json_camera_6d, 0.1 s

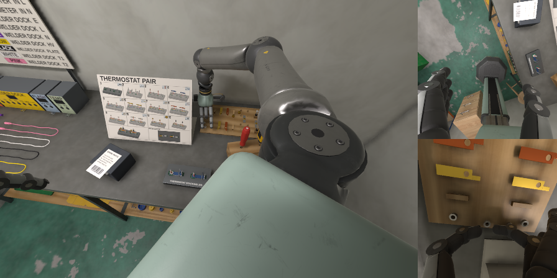R -18 -131 916, -1 64 77, 8 77 -63, 16, tips 0 -18 129, 23 102 129, 0 16 131, -23 98 134. L -335 120 244, 0 61 79, 62 -62 48, 126, tips 0 76 145, 23 -74 147, 0 -74 147, -23 -74 147. Base. Head -52 52. Camera 671, 0 -61 -79
{"right": {"position": [-0.018, -0.131, 0.916], "rotation": [0.997, -0.056, 0.053, 0.077, 0.769, -0.634], "gripper": 0.016, "thumb": [0.000, -0.018, 0.129], "index": [0.023, 0.102, 0.129], "middle": [0.000, 0.016, 0.131], "ring": [-0.023, 0.098, 0.134]}, "left": {"position": [-0.335, 0.120, 0.244], "rotation": [-0.788, -0.486, 0.378, 0.616, -0.622, 0.484], "gripper": 0.126, "thumb": [0.000, 0.076, 0.145], "index": [0.023, -0.074, 0.147], "middle": [0.000, -0.074, 0.147], "ring": [-0.023, -0.074, 0.147]}, "base": [0.000, 0.000, 0.000], "head": [-0.907, 0.909]}

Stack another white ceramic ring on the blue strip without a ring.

{"right": {"position": [-0.019, -0.129, 0.918], "rotation": [0.997, -0.056, 0.053, 0.077, 0.772, -0.631], "gripper": 0.016, "thumb": [0.000, -0.017, 0.129], "index": [0.023, 0.102, 0.129], "middle": [0.000, 0.016, 0.131], "ring": [-0.023, 0.102, 0.129]}, "left": {"position": [-0.335, 0.120, 0.244], "rotation": [-0.788, -0.486, 0.377, 0.616, -0.622, 0.483], "gripper": 0.126, "thumb": [0.000, 0.076, 0.145], "index": [0.023, -0.074, 0.147], "middle": [0.000, -0.074, 0.147], "ring": [-0.023, -0.074, 0.147]}, "base": [0.000, 0.000, 0.000], "head": [-0.907, 0.909]}
